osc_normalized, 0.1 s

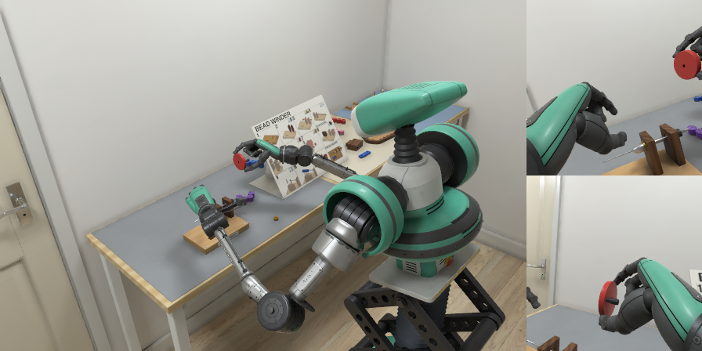R 653 73 1012, 48 75 -46, 70 -1 72, 38, tips 14 11 124, 15 82 126, 6 45 63, -10 42 56, -22 42 51. L 629 261 952, 61 -49 -63, -72 0 -70, 19, tips 15 -23 125, 15 -71 126, 6 -43 74, -10 -40 66, -21 -39 60. Base. Camera -475 995 1773, 65 -58 -50, -69 -72 -6

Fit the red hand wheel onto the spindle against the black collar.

[0.000, 0.000, 0.000, 0.000, 0.000, 0.000, 0.54, 0.000, 0.000, 0.000, 0.000, 0.000, 0.000, 0.000, 0.000, 0.000, 0.000, 0.000, 0.000, 0.000, 0.000, 0.000, 0.000, 0.000, 0.000, 0.000, 0.000, 0.000, 0.60, 0.000, 0.000, 0.000, 0.000, 0.000, 0.000, 0.000, 0.000, 0.000, 0.000, 0.000, 0.000, 0.000, 0.000, 0.000, -0.010, -0.031, 0.000]
